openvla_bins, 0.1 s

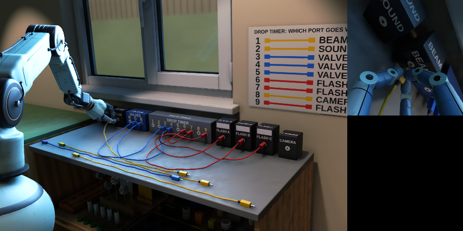R -288 15 1638, 51 41 75, 85 -34 -40, 6, tips 0 -12 146, 5 3 143, -12 9 146. Base. Camera 484, -6 -96 -27

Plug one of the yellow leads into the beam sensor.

130 127 130 128 128 128 0 128 128 128 127 128 128 128 128 128 128 128 128
